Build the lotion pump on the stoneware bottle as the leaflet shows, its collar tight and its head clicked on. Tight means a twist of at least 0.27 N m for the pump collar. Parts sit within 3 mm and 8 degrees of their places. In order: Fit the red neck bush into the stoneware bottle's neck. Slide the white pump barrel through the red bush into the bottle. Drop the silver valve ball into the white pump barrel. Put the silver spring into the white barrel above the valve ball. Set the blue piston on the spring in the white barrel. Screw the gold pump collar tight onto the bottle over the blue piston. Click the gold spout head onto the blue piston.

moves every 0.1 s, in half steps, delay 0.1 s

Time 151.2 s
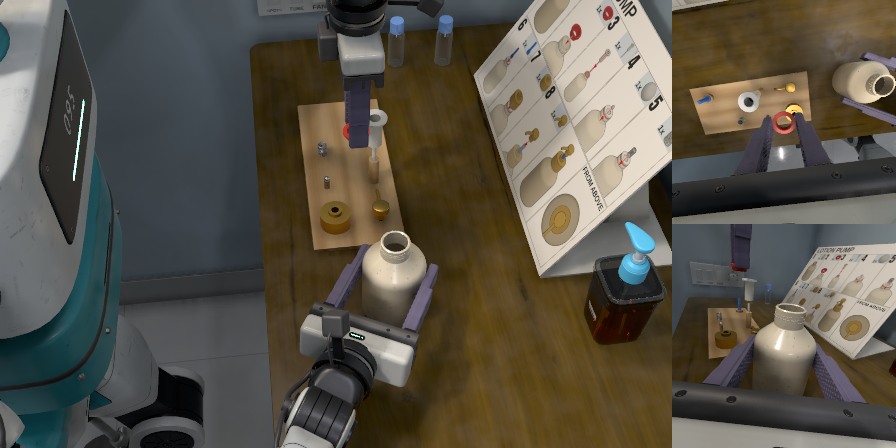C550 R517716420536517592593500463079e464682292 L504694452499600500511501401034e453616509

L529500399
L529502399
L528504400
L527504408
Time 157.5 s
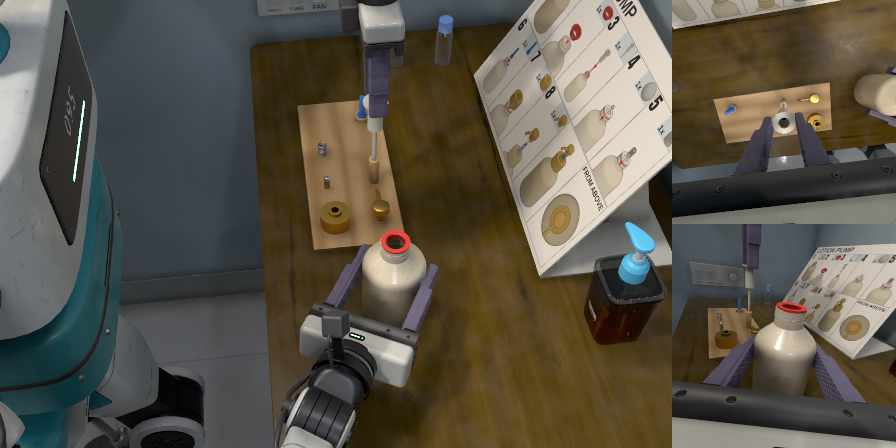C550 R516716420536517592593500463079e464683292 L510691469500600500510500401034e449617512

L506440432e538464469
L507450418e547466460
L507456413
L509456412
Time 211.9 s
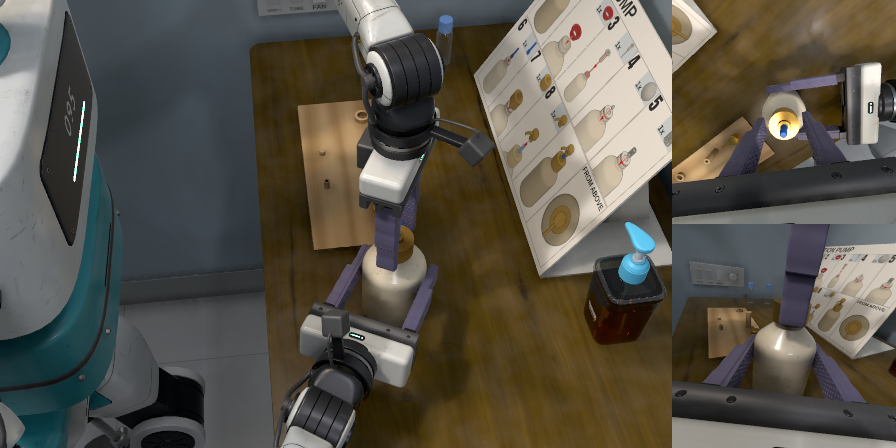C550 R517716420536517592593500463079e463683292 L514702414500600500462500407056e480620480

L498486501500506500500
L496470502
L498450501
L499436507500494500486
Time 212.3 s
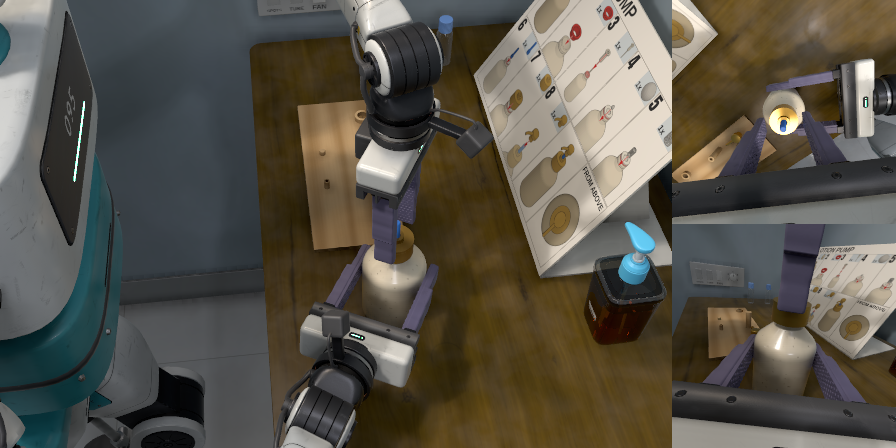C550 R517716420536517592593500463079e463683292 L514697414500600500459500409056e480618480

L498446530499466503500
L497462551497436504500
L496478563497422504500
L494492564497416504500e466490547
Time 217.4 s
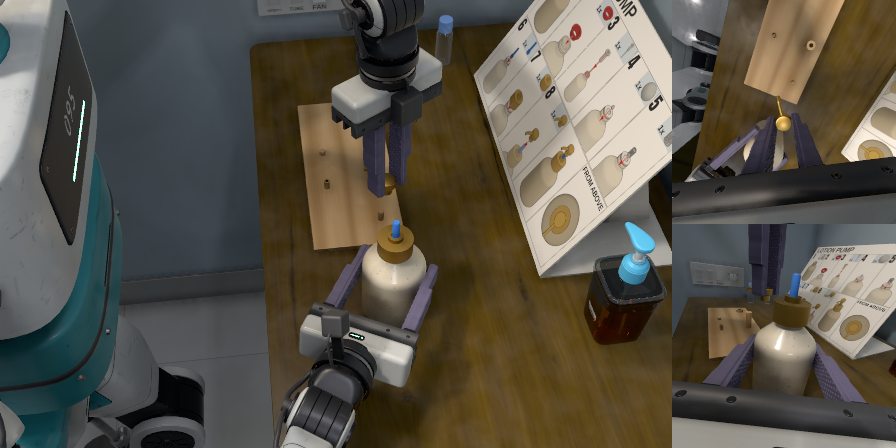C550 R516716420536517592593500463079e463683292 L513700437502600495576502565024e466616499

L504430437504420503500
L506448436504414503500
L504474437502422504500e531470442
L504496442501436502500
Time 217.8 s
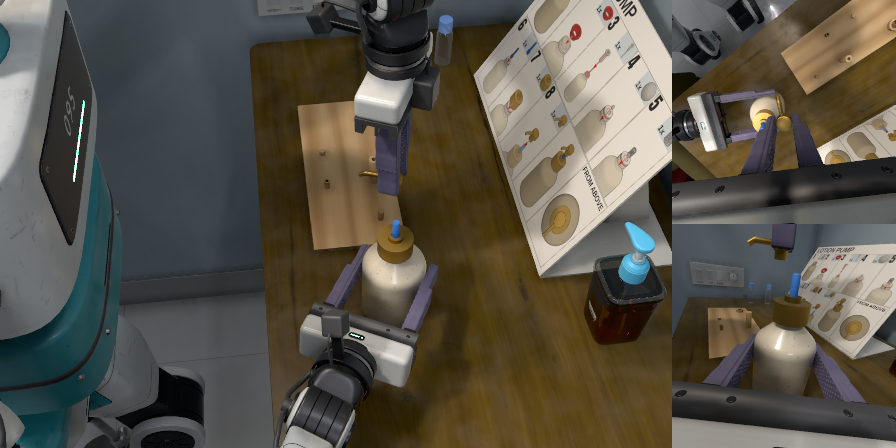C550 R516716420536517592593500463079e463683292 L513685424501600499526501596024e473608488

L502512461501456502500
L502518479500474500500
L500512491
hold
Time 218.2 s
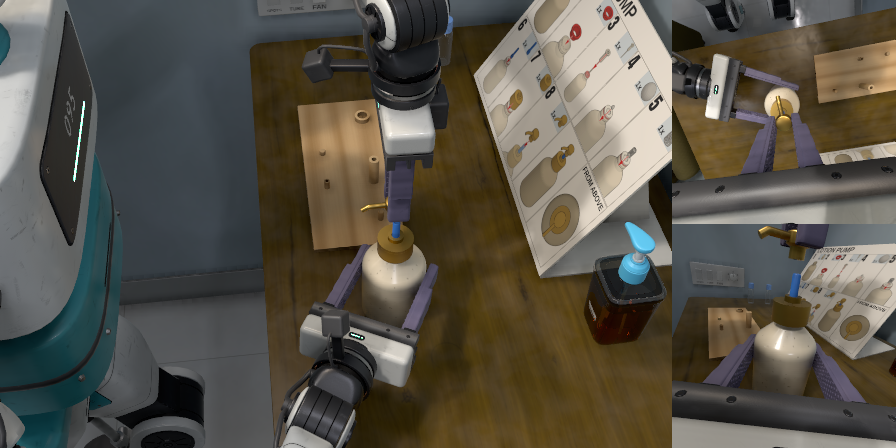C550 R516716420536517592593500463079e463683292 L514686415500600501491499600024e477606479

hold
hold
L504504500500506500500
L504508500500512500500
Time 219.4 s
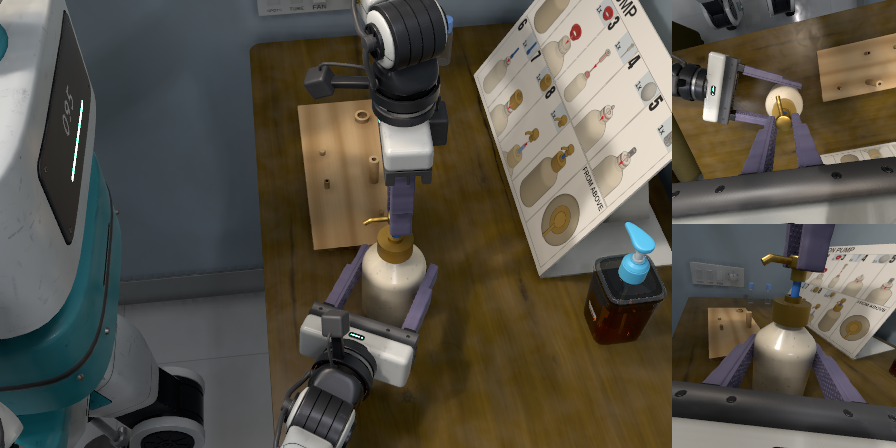C550 R516716420536517592593500463079e464683292 L515690414501600500496500600024e478608479

L499536503
L497532504
hold
hold
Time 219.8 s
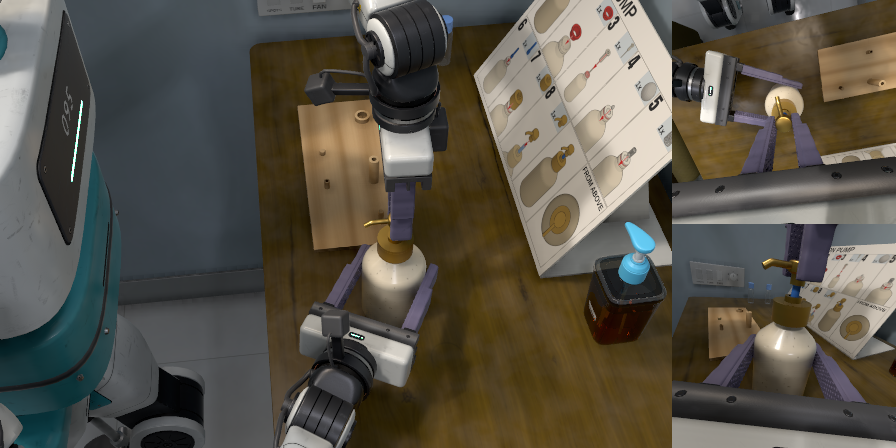C550 R516716420536517592593500463079e464683292 L515692414501600500496500600024e479610479

L497516504
L496504502
L496492502
L496482502
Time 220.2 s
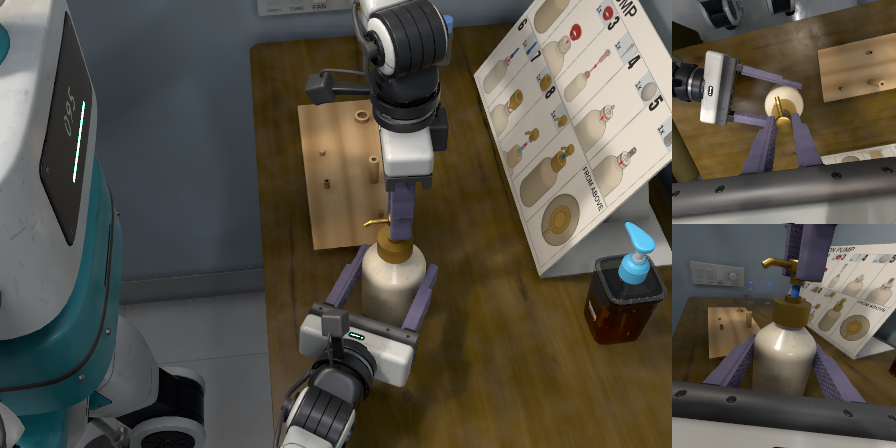C550 R516716420536517592593500463079e463683292 L515692414501600500496500600024e479609479

L498482501
L500492500
hold
hold
L500502500
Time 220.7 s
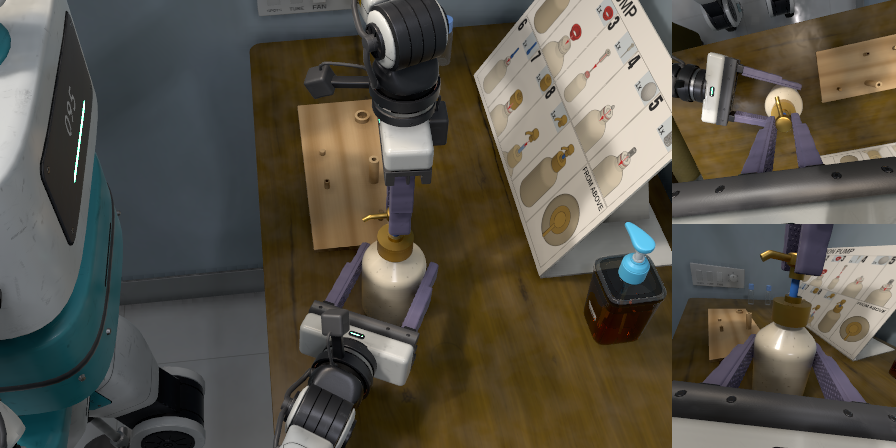C550 R516715420536517592593500463079e463683292 L514690414500600500496500600024e478609479

R499504498498500501531 L500510500500500500522
R500502500 L500508500
hold
hold
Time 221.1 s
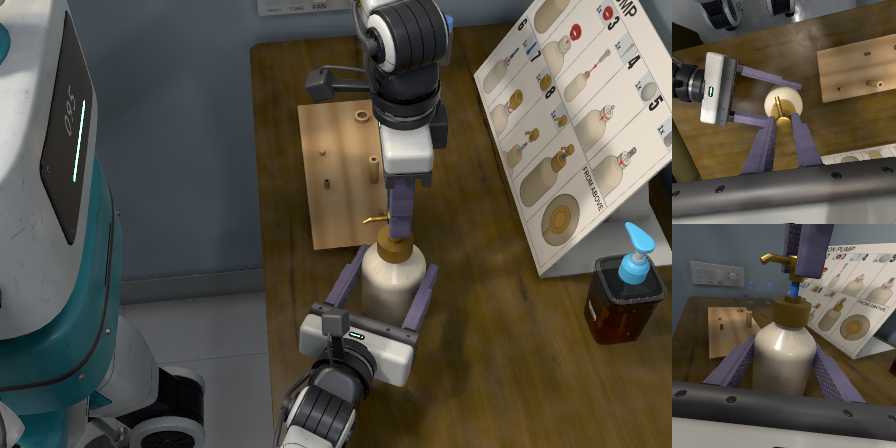C550 R516716420536517592593500463082e463683292 L514691414500600500496500600024e479609479

hold
hold
R499500498 L500500500
R495498491 L500490500
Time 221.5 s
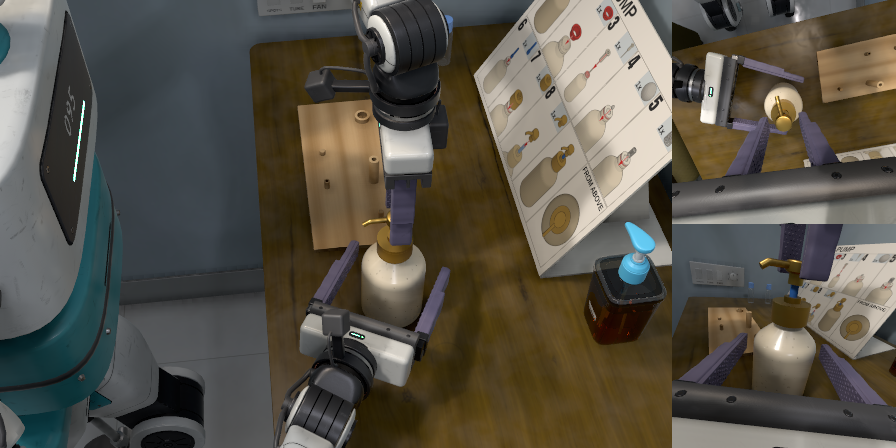C550 R516716420536517592593500463110e463683292 L514691414500600500496500600046e479609479

R492498480 L500476500
R486494460 L498456505
R478490444 L492440515
R471486430 L480434535
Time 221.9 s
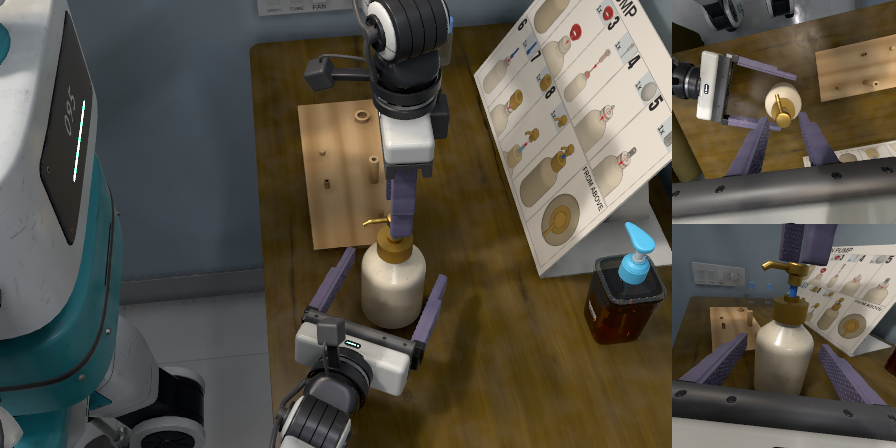C550 R515715415536518592593500463110e462681287 L514686415500600500496500600046e478607479

R467484423 L469440554e459468551
R470486428 L466450560
R475488439 L468460557
R483492457 L478474540
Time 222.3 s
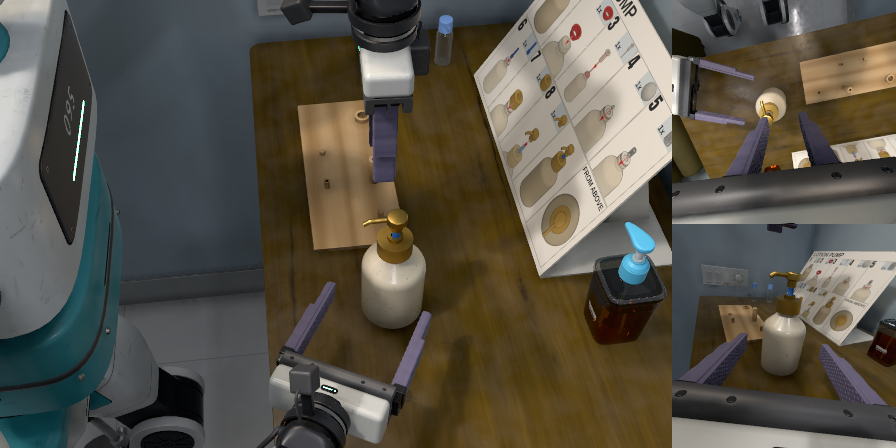C550 R508712399536518591593500463110e457672273 L509673425501600500496500600046e469601489

R489494474 L487486523
R496498488 L494494510
hold
L501500502
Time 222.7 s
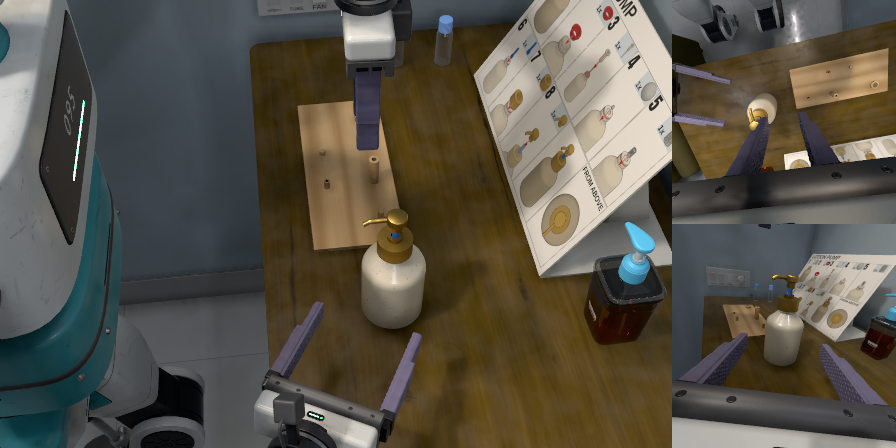C550 R505711392536517592593500463110e455666268 L505669431501600500496500600046e465600494

R500500500
hold
hold
hold
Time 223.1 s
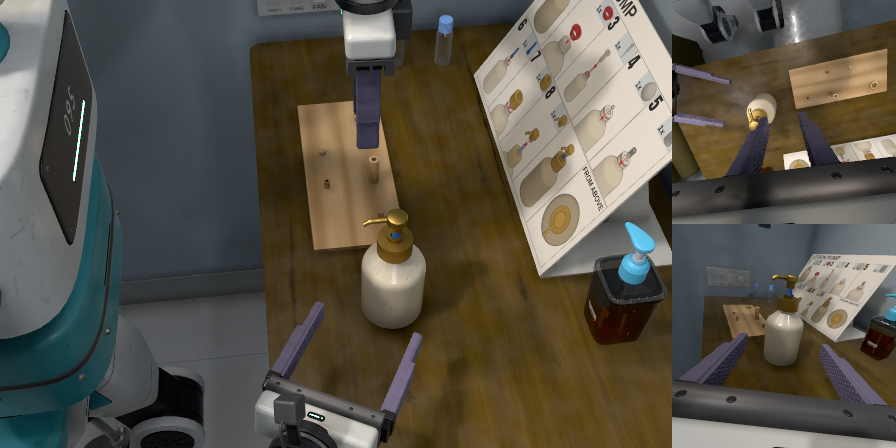C550 R506711392536517592593500463110e455666268 L505669431500600500496500600046e465600495

hold
hold
hold
hold
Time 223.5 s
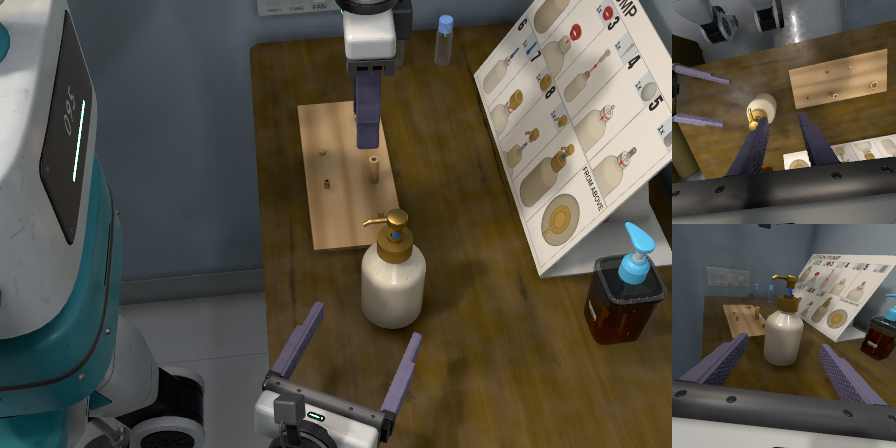C550 R506711392536517592593500463110e455666268 L505669431500600500496500600046e465600494

done
